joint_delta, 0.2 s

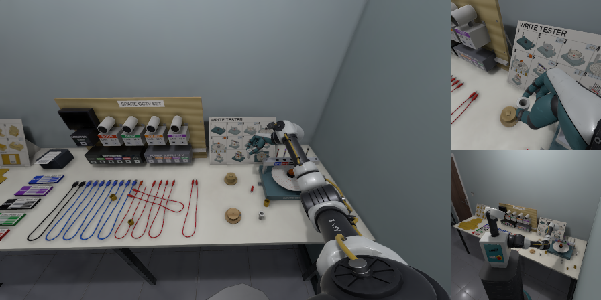R joints 37 42 68 70 -71 7, 586 -443 226, 11 61 -79, 98 -18 0, 11, tips 15 29 124, 16 65 125, 6 45 62, -10 42 56, -22 42 50. Torso joints 423. Base. Camera 72 -45 738, 70 -35 -62, -45 -89 0

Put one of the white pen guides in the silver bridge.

R498500505498500504489t501511497i501489497m500500500r499500501l500500500 B499464480
